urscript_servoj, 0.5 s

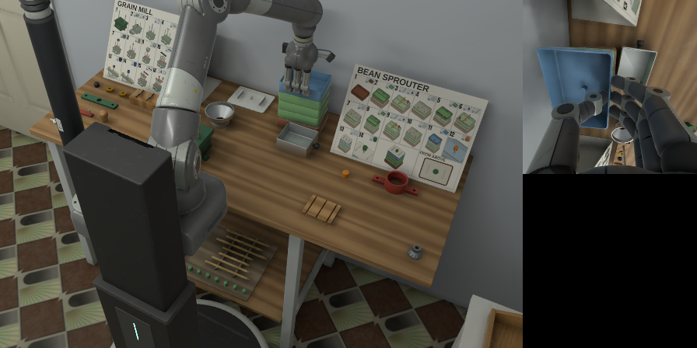R joints -21 48 -38 80 14 70 132, 721 -20 193, 6 1 -100, -99 -12 -7, 0, tips 0 -13 176, 30 10 178, 0 9 179, -30 9 178. Torso joints 817. Base. Camera -669 -621 1282, 63 33 -70, 48 -87 2
servoj([-0.3716, 0.8414, -0.6550, 1.3927, 0.2434, 1.2136, 2.2970])
rq_move(255)
set_thumb([0.000, -0.013, 0.176])
set_index([0.030, 0.010, 0.178])
set_middle([0.000, 0.009, 0.179])
set_ring([-0.030, 0.009, 0.178])
set_torso([0.817])
set_base([0.000, 0.000, 0.0000])

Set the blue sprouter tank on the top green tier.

servoj([-0.3719, 0.8396, -0.6548, 1.3952, 0.2457, 1.2101, 2.2966])
rq_move(232)
set_thumb([0.000, -0.020, 0.175])
set_index([0.030, 0.017, 0.178])
set_middle([0.000, 0.018, 0.178])
set_ring([-0.030, 0.017, 0.178])
set_base([0.000, 0.000, -0.0002])
